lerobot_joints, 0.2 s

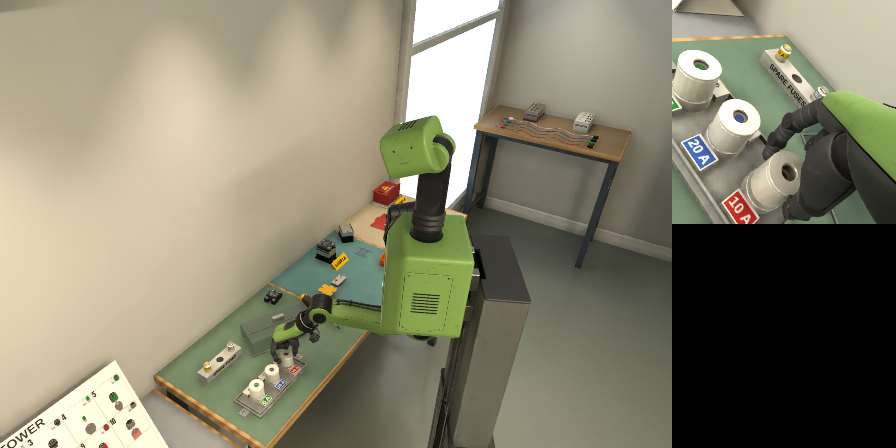R joints -15 3 115 -63 5, 399 -174 56, 0 0 -100, 100 -6 0, 12, tips -3 28 124, 34 64 124, 7 45 68, -10 42 60. Torso joints 874. Base. Camera 159 895 1219, 8 -84 -53, -99 -10 2
{"j1.pos": -15.2, "j2.pos": 3.1, "j3.pos": 115.1, "j4.pos": -62.9, "j5.pos": 5.1, "grip.pos": 12, "thumb_x.pos": -3.5, "thumb_y.pos": 27.9, "thumb_z.pos": 124.0, "index_x.pos": 33.8, "index_y.pos": 64.3, "index_z.pos": 124.4, "middle_x.pos": 6.5, "middle_y.pos": 44.7, "middle_z.pos": 67.7, "ring_x.pos": -9.9, "ring_y.pos": 41.8, "ring_z.pos": 60.2, "t1.pos": 874.0, "forward.pos": 0.0, "left.pos": 0.0, "turn_left.pos": 0.0}

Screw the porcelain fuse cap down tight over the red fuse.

{"j1.pos": -15.2, "j2.pos": 3.0, "j3.pos": 115.1, "j4.pos": -63.0, "j5.pos": 5.0, "grip.pos": 0, "thumb_x.pos": 11.5, "thumb_y.pos": 39.9, "thumb_z.pos": 124.0, "index_x.pos": 25.7, "index_y.pos": 49.6, "index_z.pos": 120.8, "middle_x.pos": 6.5, "middle_y.pos": 44.7, "middle_z.pos": 67.8, "ring_x.pos": -9.9, "ring_y.pos": 41.8, "ring_z.pos": 60.2, "t1.pos": 873.9, "forward.pos": -0.1, "left.pos": 0.0, "turn_left.pos": 0.0}
